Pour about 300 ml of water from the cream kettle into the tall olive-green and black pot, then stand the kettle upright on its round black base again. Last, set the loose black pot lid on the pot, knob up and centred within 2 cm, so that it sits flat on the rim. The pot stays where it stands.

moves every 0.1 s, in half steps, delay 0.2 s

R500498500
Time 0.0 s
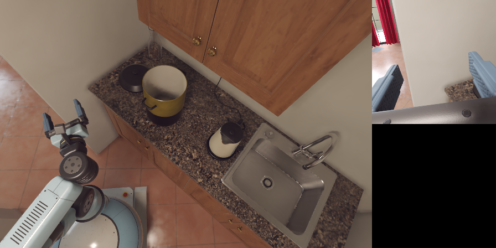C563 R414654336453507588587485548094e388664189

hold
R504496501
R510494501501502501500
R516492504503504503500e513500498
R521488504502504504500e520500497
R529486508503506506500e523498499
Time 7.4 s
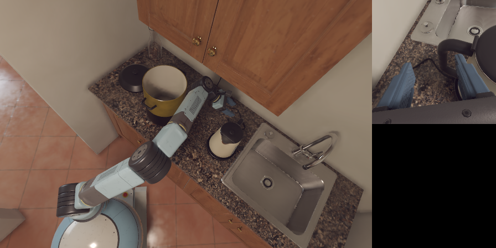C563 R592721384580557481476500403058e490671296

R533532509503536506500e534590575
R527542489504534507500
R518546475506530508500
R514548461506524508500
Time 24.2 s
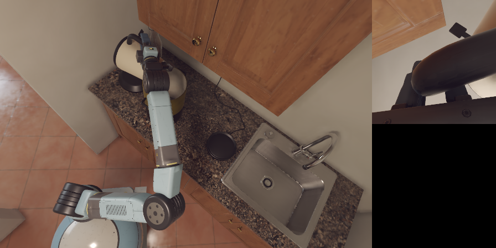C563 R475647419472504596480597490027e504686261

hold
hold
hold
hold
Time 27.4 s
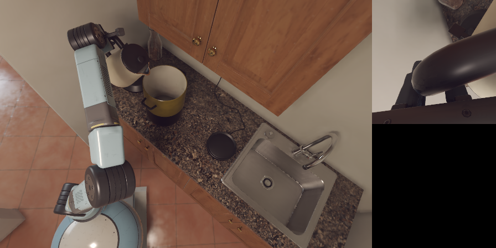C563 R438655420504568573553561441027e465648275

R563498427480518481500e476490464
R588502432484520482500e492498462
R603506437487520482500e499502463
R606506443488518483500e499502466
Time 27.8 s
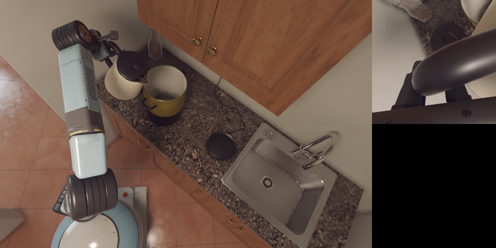C563 R449655404525577559550542424027e455643265

R610506444487518485500e498502470
R609506443487520485500e495502473
R609506443487520485500e494500478
R607506444485520486500e491498480
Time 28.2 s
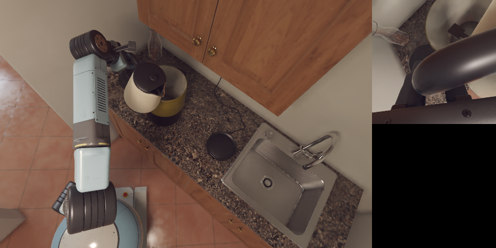C563 R471658393540577549543531415027e456644258

R607506441483520486500e491498486
R606506440483520486500e488496489
R606508443483520486500e487494493
R606510443484520488500e487494499
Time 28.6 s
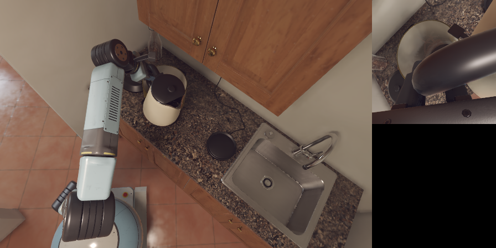C563 R491660383552577537534522408027e456644254

R604514444484524488500e486492506
R604520444483526489500e488492513
R602530450483526489500e491492522
R599536453484528491500e495494528
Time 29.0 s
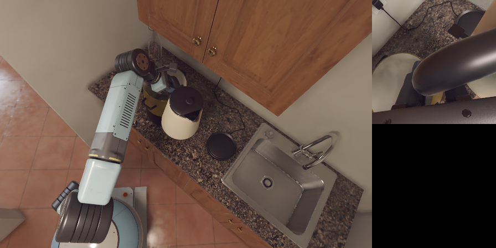C563 R516665370563575519518510402027e454644253

R595544455484530491500e501496537
R589552458486532492500e511500541
R585560462487532493500e524506545
R581566466487534493500e537514548
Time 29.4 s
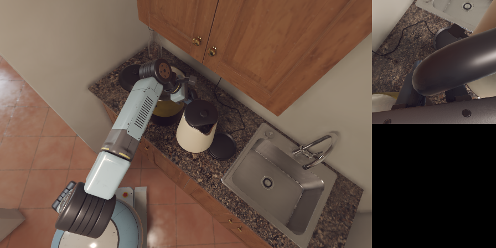C563 R536676361569572500497502400027e455644259

R576574472487534493500e550522549
R570578475489534495500
R567582478490534496500
R566582479490534496500
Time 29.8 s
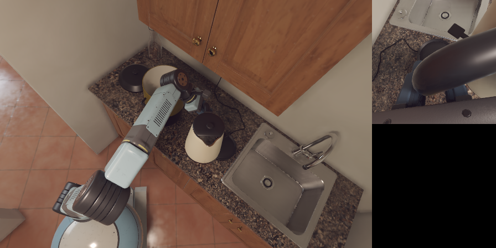C563 R553692355569569479472499404027e465648267

R565582484490532496500
R566580488491532497500
R571574498493528499500
R575566510494524500500
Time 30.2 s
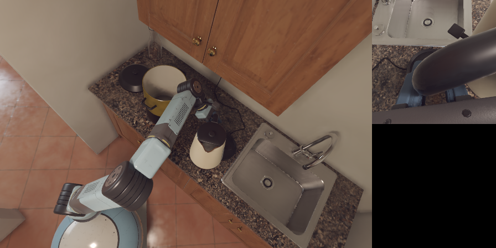C563 R566709352565567463452498412027e476655274

R579556527499518501500
R582546541500514503500e559578577
R582534553504508504500e551578583
R583524561506504505500e542582586
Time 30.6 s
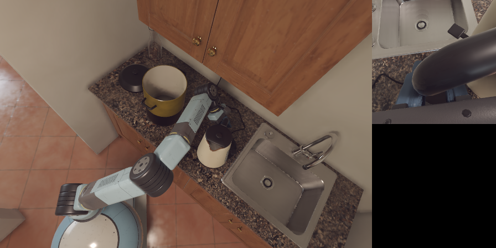C563 R585725357557567453437500423027e495675290

R583518561506502505500
R577520561506502505500
R557532545504500504500
R533542526500500503500
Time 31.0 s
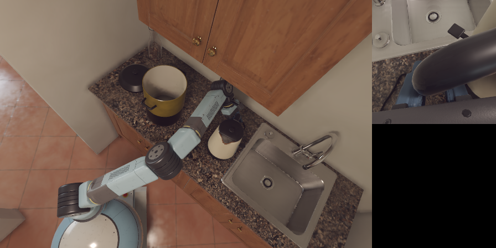C563 R601731369554572456434504425027e502688303

R514538508
R500532503
R496514496
hold
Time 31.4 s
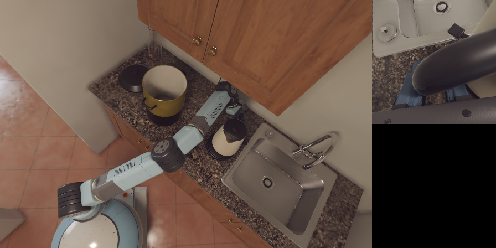C563 R608741375554573459434506425027e506701313

hold
hold
R497492497492500503500
hold
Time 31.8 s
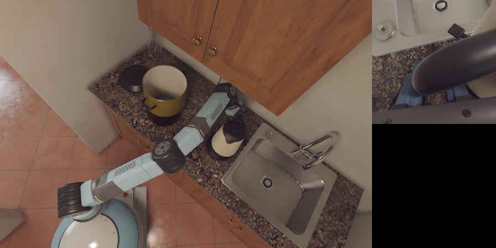C563 R608742375554573459434506425027e507702312

R497494500492500503500
R497492497
hold
hold
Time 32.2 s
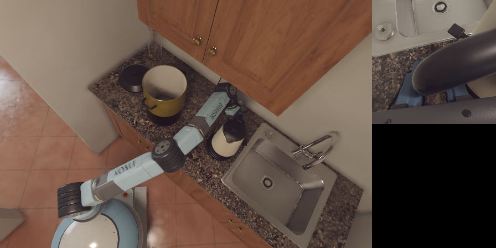C563 R608742375554572457434504425027e507702313

hold
hold
hold
hold
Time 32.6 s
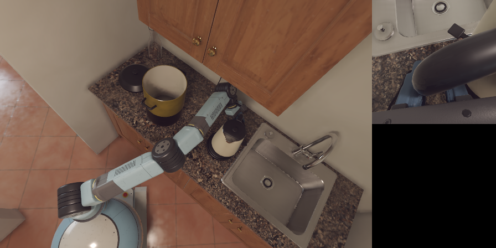C563 R608742375554572457434504425027e507702313

hold
hold
hold
hold
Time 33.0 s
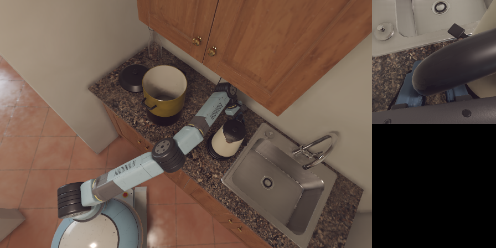C563 R608742375554572457434504425027e507702313

hold
hold
hold
hold
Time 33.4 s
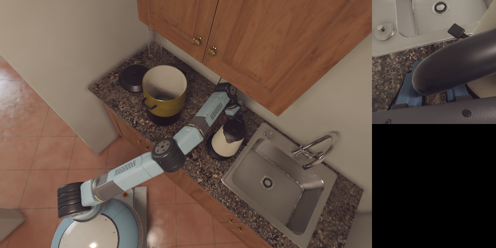C563 R608742375554572457434504425027e507702313

hold
hold
hold
hold
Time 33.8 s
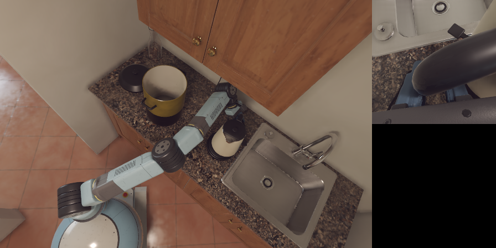C563 R608742375554572457434504425027e507702313

hold
hold
hold
hold
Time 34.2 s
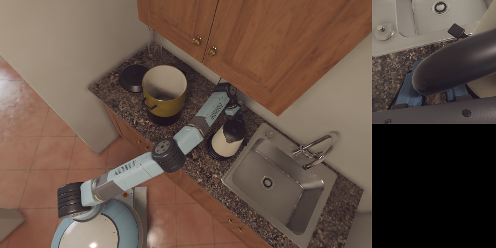C563 R608742375554572457434504425027e507702313

hold
hold
hold
hold
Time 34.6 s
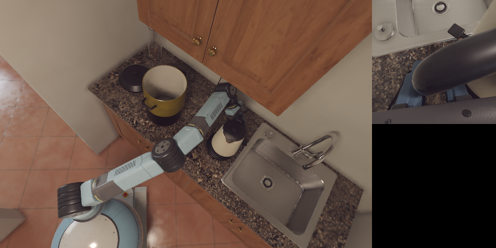C563 R608742375554572457434504425027e507702313

hold
hold
hold
hold
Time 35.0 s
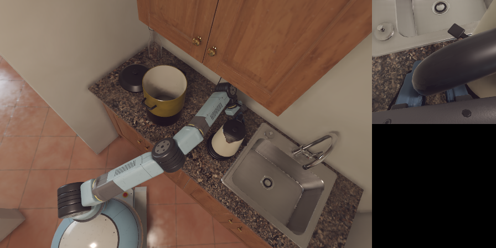C563 R608742375554572457434504425027e507702313

hold
hold
hold
hold
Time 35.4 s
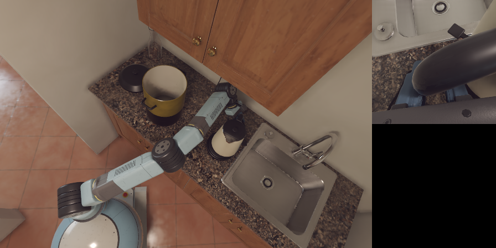C563 R608742375554572457434504425027e507702313

hold
hold
hold
hold
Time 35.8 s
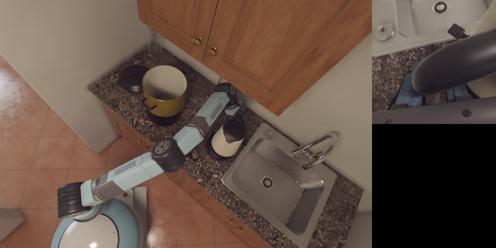C563 R608742375554572457434504425027e507702313

hold
hold
hold
hold
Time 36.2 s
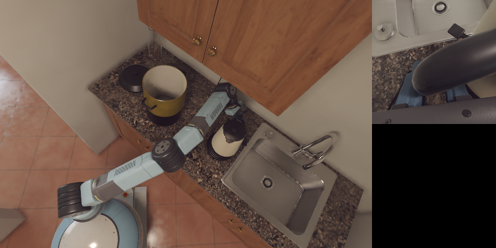C563 R608742375554572457434504425027e507702313

hold
hold
hold
hold
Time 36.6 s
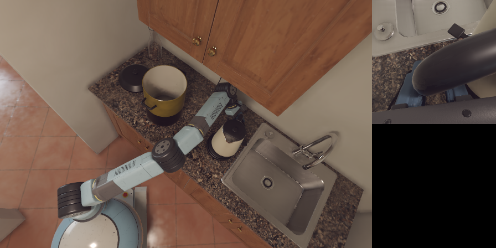C563 R608742375554572457434504425027e507702313

hold
hold
hold
hold
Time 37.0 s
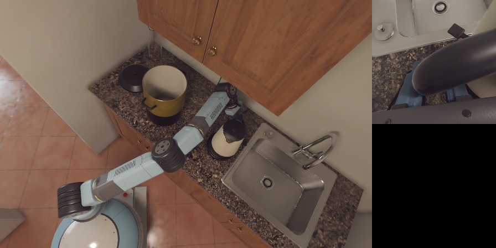C563 R608742375554572457434504425027e507702313

hold
hold
hold
hold
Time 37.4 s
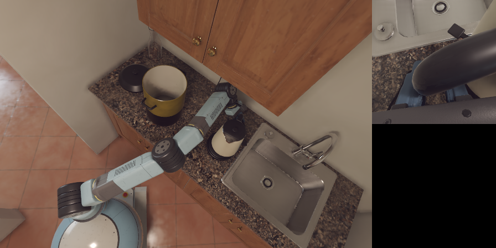C563 R608742375554572457434504425027e507702313

hold
hold
hold
hold
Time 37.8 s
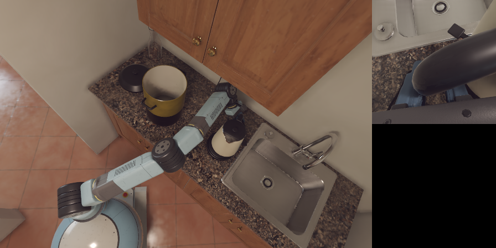C563 R608742375554572457434504425027e507702313

hold
hold
hold
hold
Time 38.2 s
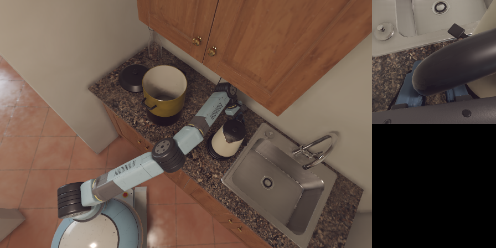C563 R608742375554572457434504425027e507702313

hold
hold
hold
hold
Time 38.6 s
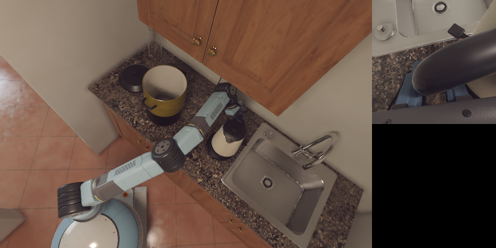C563 R608742375554572457434504425027e507702313

hold
hold
hold
hold
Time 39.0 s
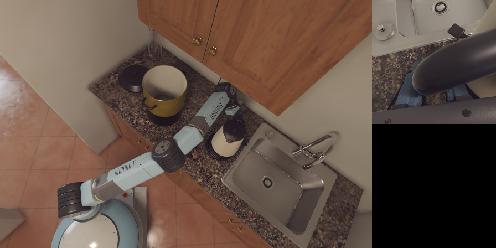C563 R608742375554572457434504425027e507702313

hold
hold
hold
hold
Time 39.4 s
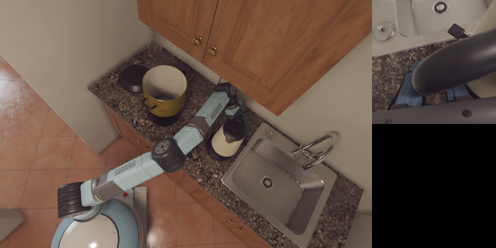C563 R608742375554572457434504425027e507702313

hold
hold
hold
hold
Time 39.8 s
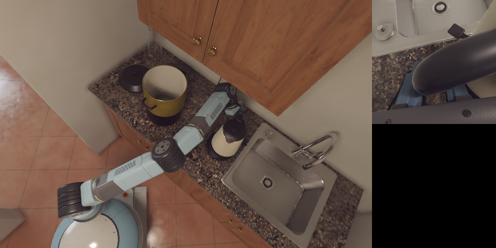C563 R608742375554572457434504425027e507702313

hold
hold
hold
hold
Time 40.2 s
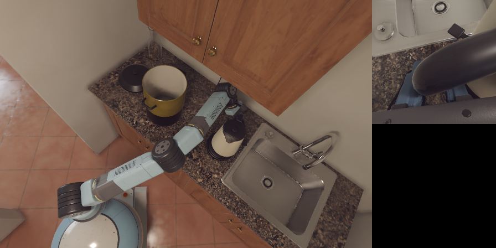C563 R608742375554572457434504425027e507702313

hold
hold
hold
hold
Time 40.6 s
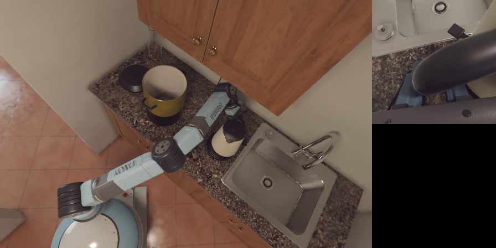C563 R608742375554572457434504425027e507702313

hold
hold
hold
hold
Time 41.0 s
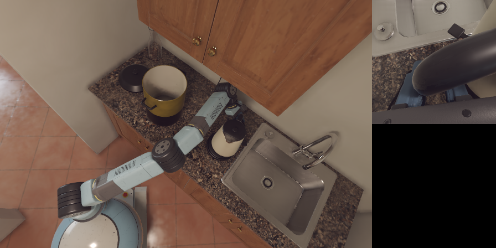C563 R608742375554572457434504425027e507702313

hold
hold
hold
hold
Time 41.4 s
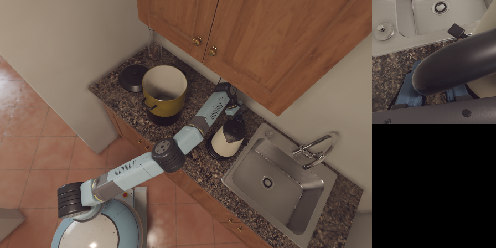C563 R608742375554572457434504425027e507702313

hold
hold
hold
hold
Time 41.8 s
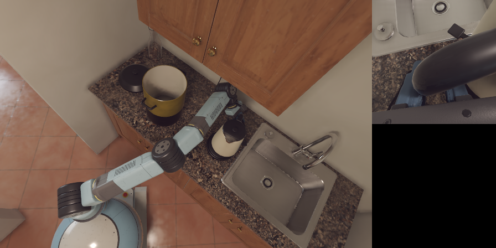C563 R608742375554572457434504425027e507702313

hold
R494504500495500506500e499496499
R492514500496500507500e500498497
R490516502496500507500e503502497
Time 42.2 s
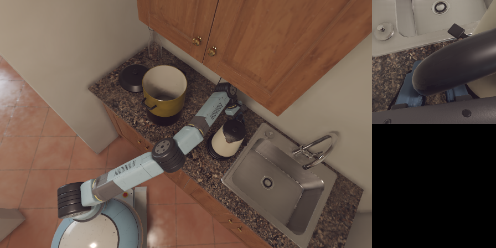C563 R608743375554573457434504425027e507702313

R492514503496500507500e504506498
R496506502e501504501
Re500502503
R496492499
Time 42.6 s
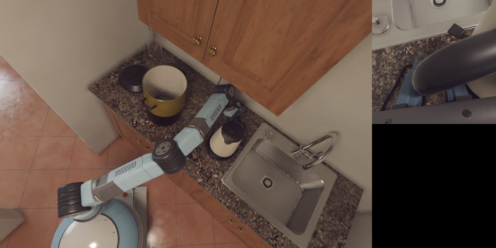C563 R607748375553575459435505424027e508703311

hold
hold
hold
hold
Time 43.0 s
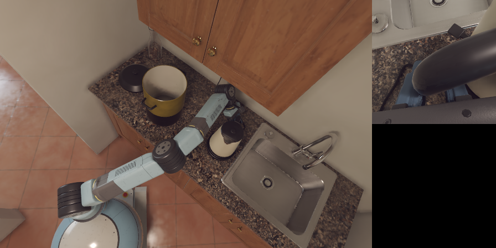C563 R606748376552575458434504425027e507703312

hold
hold
hold
hold
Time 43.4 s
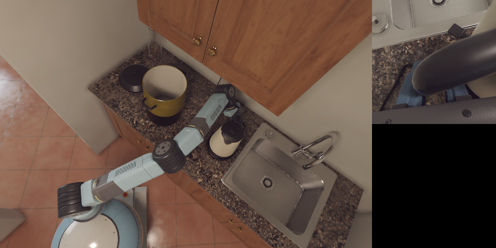C563 R606748376552575458434504425027e508703312

R498494496
R498498496
R497502497
R496502499
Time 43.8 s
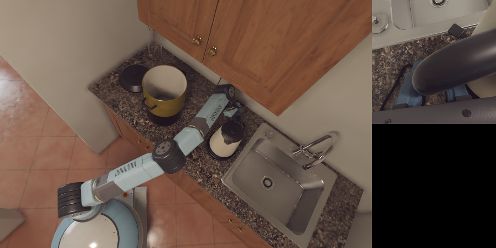C563 R607748375552574458434504425027e508703312

R497502497
R497502497
R497502497
R497502497
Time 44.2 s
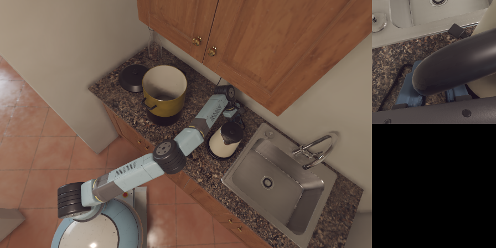C563 R607750375552575458434504425027e508703312

R497502497
R499492499
hold
hold
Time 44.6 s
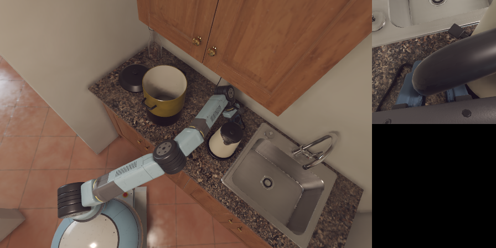C563 R606751375552574458434503425027e508704312

hold
hold
hold
hold
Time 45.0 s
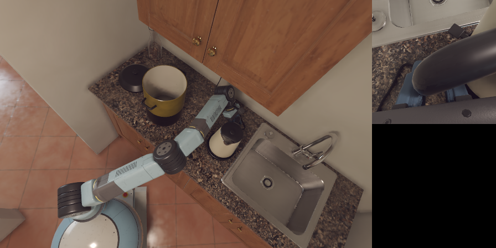C563 R607751375552575458434504425027e508704312

hold
hold
hold
hold
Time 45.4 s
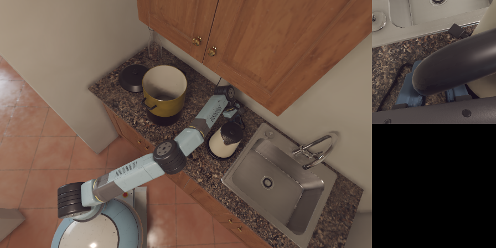C563 R607751375552575458434504425027e508704312

hold
hold
hold
hold
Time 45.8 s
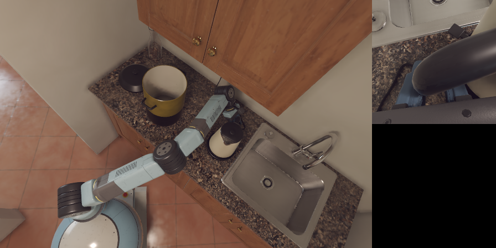C563 R607751375552575458434504425027e508704312

hold
hold
hold
hold
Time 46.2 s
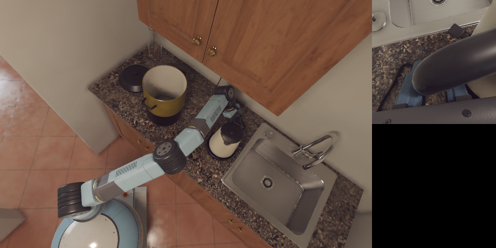C563 R607751375552575458434504425027e508704312

hold
hold
hold
hold
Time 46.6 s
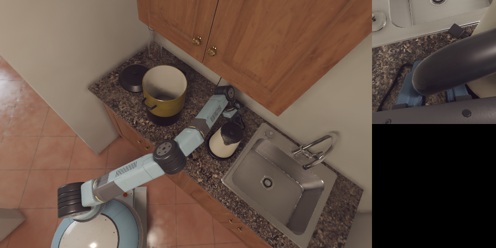C563 R607751375552575458434504425027e508704312

hold
hold
hold
hold
